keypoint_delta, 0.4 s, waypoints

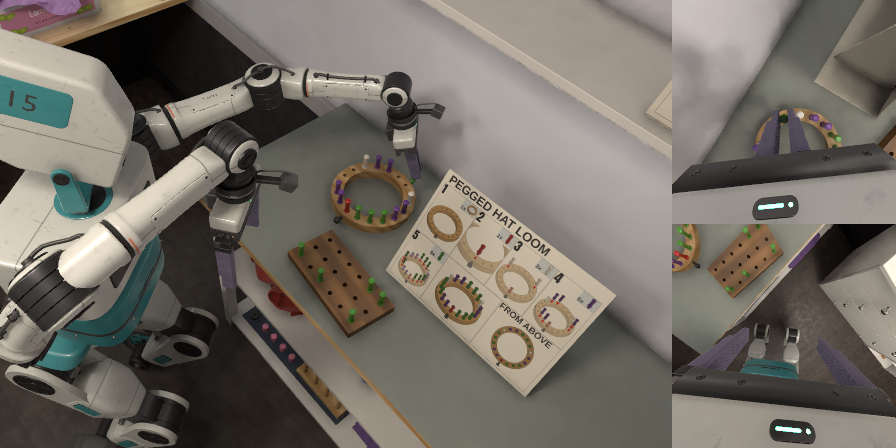R -105 862 598, 0 100 0, -19 0 -98, 128. L 283 1061 1003, 34 94 -5, -14 0 -99, 14. Base. Camera 1178, 6 79 61, 100 -8 0

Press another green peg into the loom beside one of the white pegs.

R500500500 L500541501503500511499501484 B500500500
